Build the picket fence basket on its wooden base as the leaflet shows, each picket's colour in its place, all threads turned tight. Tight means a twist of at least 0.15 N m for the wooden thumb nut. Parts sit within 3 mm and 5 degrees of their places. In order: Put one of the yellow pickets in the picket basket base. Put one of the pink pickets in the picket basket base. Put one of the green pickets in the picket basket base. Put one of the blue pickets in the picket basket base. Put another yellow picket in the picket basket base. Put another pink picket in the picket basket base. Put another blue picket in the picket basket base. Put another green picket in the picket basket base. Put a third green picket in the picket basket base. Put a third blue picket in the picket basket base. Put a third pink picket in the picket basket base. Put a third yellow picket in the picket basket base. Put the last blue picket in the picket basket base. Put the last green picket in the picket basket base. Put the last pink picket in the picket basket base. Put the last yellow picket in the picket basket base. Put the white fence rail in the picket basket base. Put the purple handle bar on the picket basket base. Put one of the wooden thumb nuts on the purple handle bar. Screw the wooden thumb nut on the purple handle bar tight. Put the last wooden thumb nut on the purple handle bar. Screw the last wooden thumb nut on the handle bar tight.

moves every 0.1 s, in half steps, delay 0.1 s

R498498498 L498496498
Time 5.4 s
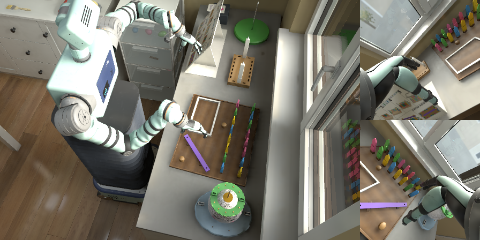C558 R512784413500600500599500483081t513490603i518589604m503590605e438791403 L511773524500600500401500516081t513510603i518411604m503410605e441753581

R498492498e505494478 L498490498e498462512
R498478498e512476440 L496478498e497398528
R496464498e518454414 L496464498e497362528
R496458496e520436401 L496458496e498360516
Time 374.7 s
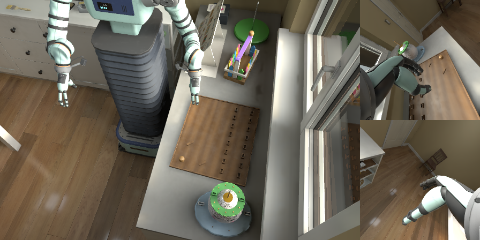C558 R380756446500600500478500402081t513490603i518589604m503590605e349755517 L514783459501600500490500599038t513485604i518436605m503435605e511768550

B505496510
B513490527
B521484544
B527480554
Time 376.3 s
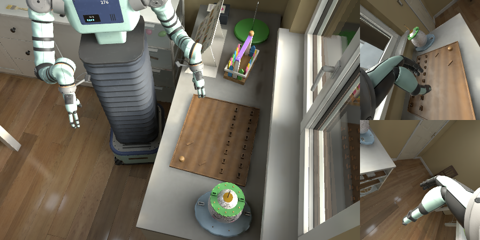C558 R393756420500600500504500400081t513490603i518589604m503590605e345755481 L519783468501600500464500593038t513485604i518436605m503435605e493768554

hold
hold
L493500485
L484508460
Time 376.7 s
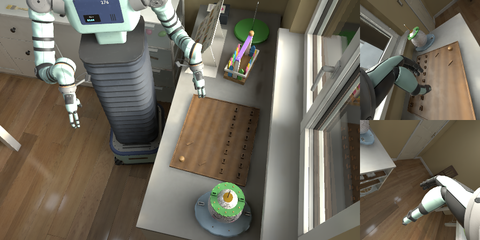C558 R394756420500600500504500400081t513490603i518589604m503590605e345755481 L519783468500600500464500593038t513485604i518436605m503435605e493768554

L475522436
L471534418
L472544412e516502440
L474552411e523498440
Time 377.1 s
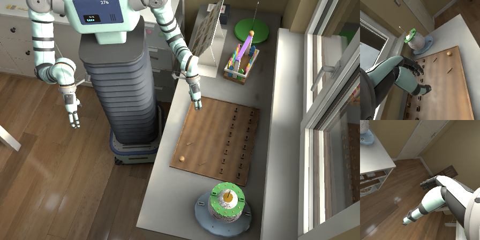C558 R393756420500600500504500400081t513490603i518589604m503590605e345755481 L515789455500600501464500593038t513485604i518436605m503435605e491770543

L481558416
L482564420
L479570425
L475574427
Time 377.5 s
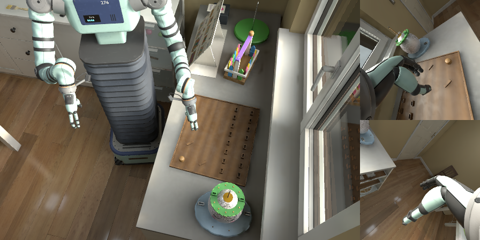C558 R394756420500600500504500400081t513490603i518589604m503590605e345755481 L510802435500600501464499593038t513486604i518435605m503435605e494770529

L470574431496502501500
L466574433
L463568436
L460560445e488478429
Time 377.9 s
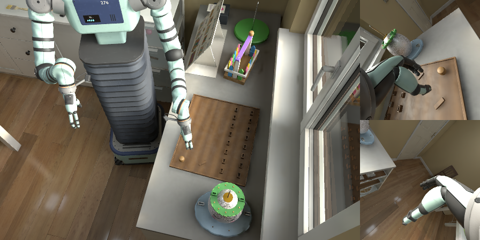C558 R393756420500600500504500400081t513490603i518589604m503590605e345755481 L503822417500600500465500594038t513486604i518435605m503435605e491768514

L470548461e499478443
L483532477e500482459
L492516491
hold
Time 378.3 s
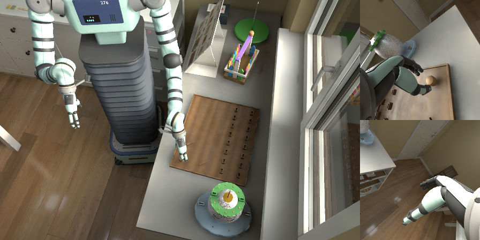C558 R393756420500600500504500400081t513490603i518589604m503590605e345755481 L498832409500600500465500594038t513486604i518435605m503435605e489764502

hold
hold
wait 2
L500498502
L501498504
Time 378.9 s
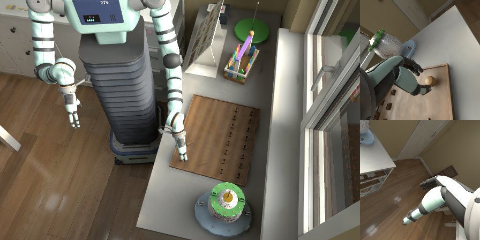C558 R393756420500600500504500400081t513490603i518589604m503590605e345755481 L498832409500600500465500594038t513486604i518435605m503435605e489763501

hold
hold
hold
L500514500t500495500i500505500m500505500
L499532496
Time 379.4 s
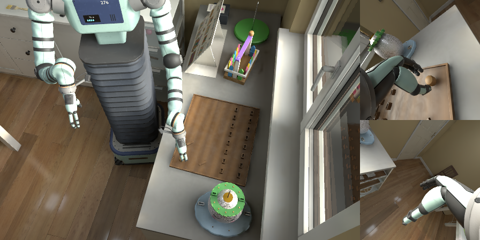C558 R393756420500600500504500400081t513490603i518589604m503590605e345755481 L498832409500600500465500594038t513486604i518435605m503435605e489763501

L497534496i500505500m500505500
L498530500t500497500i500505500m500505500
L498516502t500497500i500505500m500505500
Li500505500m500505500
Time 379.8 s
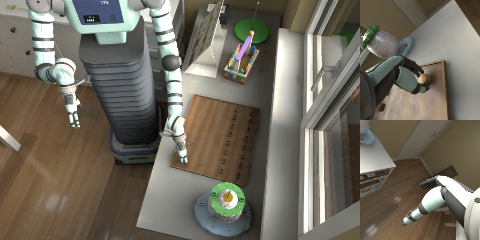C558 R393756420500600500504500400081t513490603i518589604m503590605e345755481 L498840409500600500465500594027t513481604i518441605m503441605e488761496

Lt500501500i500501500m500501500
Lt500496499i500502499
L500498502t501491499i499505499m500502499
L500496502t501488497i499506498
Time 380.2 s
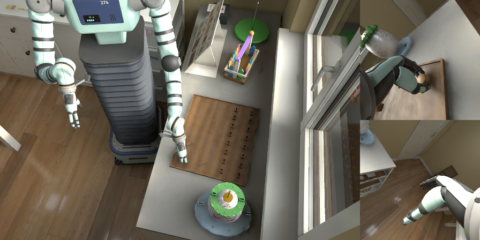C558 R393756420500600500504500400081t513490603i518589604m503590605e345755481 L498841409500600500465500594025t513481604i518444605m503444606e488761495

L500484502t501490498m500503499
L498472502t500489498i500508498m501505499
L498468502
L498470502
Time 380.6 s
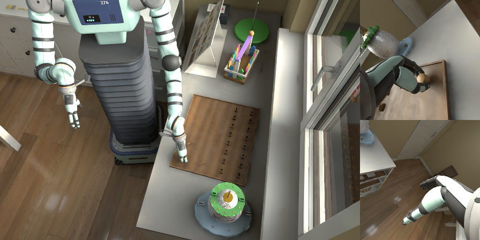C558 R393756420500600500504500400081t513490603i518589604m503590605e345755481 L498839409500600500465500594023t513479604i517444605m503444605e488762497

L498480502
L500492502
hold
hold
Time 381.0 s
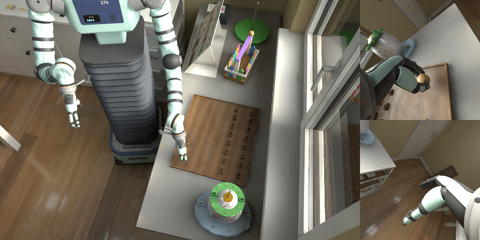C558 R393756420500600500504500400081t513490603i518589604m503590605e345755481 L498834409500600500465500594023t513480605i518445605m504444606e489763500

L511488514
L524476530
L542470549
L560470565
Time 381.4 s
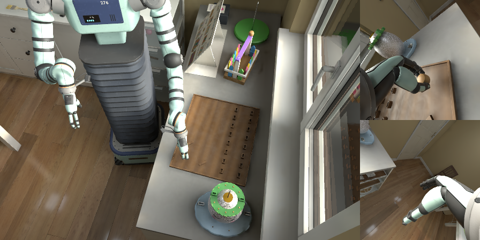C558 R393756420500600500504500400081t513490603i518589604m503590605e345755481 L500833411500600500465500594023t513480605i518445605m504444606e491764504

L566468576500498500500
L567466580502494500500
L566466583502486500500
L562466583500478500500t502488497m500504498
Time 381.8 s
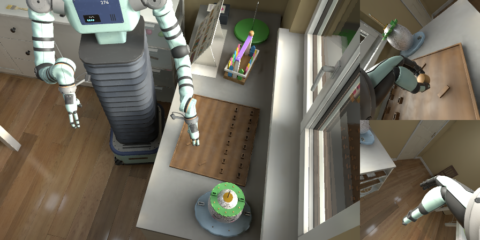C558 R394756420500600500504500400081t513490603i518589604m503590605e345755481 L515826427500600500463500593023t513480605i518445605m504444606e499767521

L560464586500474500500e513500575
L559462588500470500500
L557462589500466500500
L555462589502464500500
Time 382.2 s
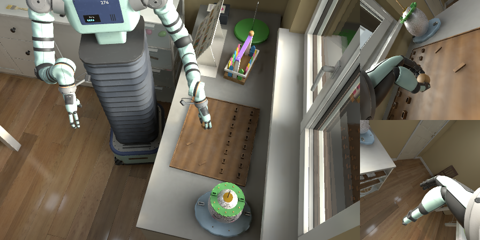C558 R393756420500600500504500400081t513490603i518589604m503590605e345755481 L528818446500600499446500584023t513479604i518445605m504444605e502767539

L553462591502464500500
L549462592500462500500
L547460592502462498500
L548460594502462498500
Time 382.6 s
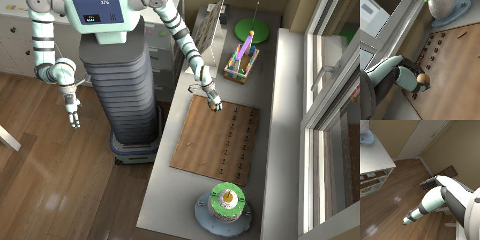C558 R394756420500600500504500400081t513490603i518589604m503590605e345755481 L540810466499600499425500566023t514479604i518445605m504444605e498767552

L546460595500462500500
L544462595502464500500e486490542
L544462597502466500500
L544462595500466500500
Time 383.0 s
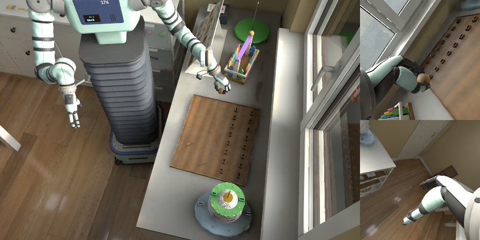C558 R393756420500600500504500400081t513490603i518589604m503590605e345755481 L551801487500600500410500543023t514479604i518445605m504444605e494765562

L544464595502470500500
L544464595502474500500
L544464595500480500500t500489497i499507498
L546468595502488500500
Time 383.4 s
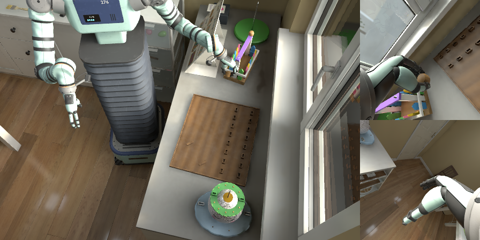C558 R394756420500600500504500400081t513490603i518589604m503590605e345755481 L561794508500600500402500522023t514479604i518445605m504444605e492762570

L544472589502494498500e513462556
L541476582
L537480570
L530486555
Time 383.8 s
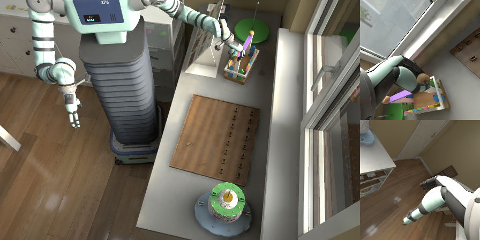C558 R394756420500600500504500400081t513490603i518589604m503590605e345755481 L571788527500600500401500516023t513480604i518445605m504444605e494754582

L520498537
L513506524
L506506511
hold
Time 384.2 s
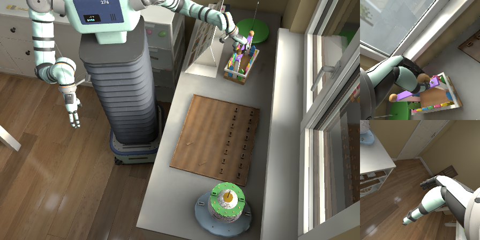C558 R394756420500600500504500400081t513490603i518589604m503590605e345755481 L576788537500600500401500516023t513480604i518445605m504444605e495750587

hold
hold
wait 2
L496496499
hold
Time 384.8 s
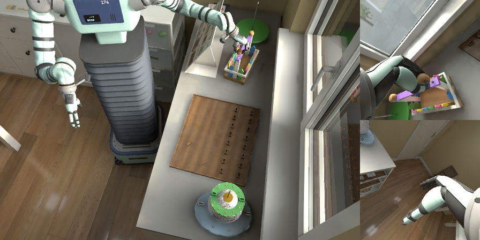C558 R394756420500600500504500400081t513490603i518589604m503590605e345755481 L577789537500600500401500516023t513480604i518445605m504444605e495750587

hold
hold
L498504498t499488497
L499512496
L499514494
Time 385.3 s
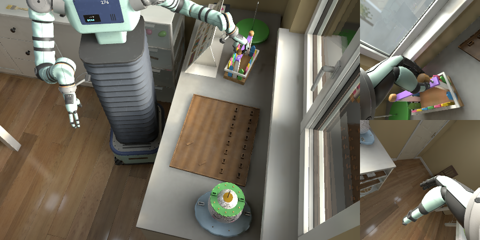C558 R394756420500600500504500400081t513490603i518589604m503590605e345755481 L576789537500600500401500516023t513480604i518445605m504444605e495750586

L499512496
L500510498
L500508498
L498506500
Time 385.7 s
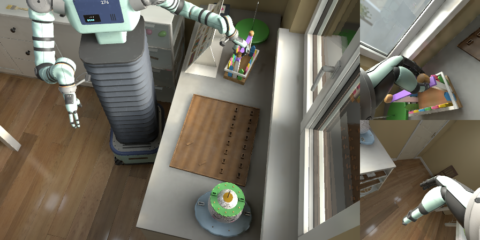C558 R394756420500600500504500400081t513490603i518589604m503590605e345755481 L577793536500600500401500516023t512479604i518445605m504444605e495752585

L496506501
hold
L498498500
hold
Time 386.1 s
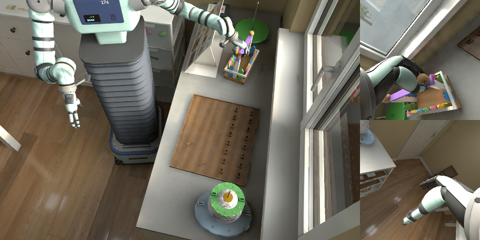C558 R394756420500600500504500400081t513490603i518589604m503590605e345755481 L577795536500600500401500516023t512479604i518444605m504444605e494752584

L498496500
L498496500500504500500t501492498i500505499m500503499
L498496500500528500500t500497500i500502500m500501500
L498496500500554502500t500501500i500499500m500499500
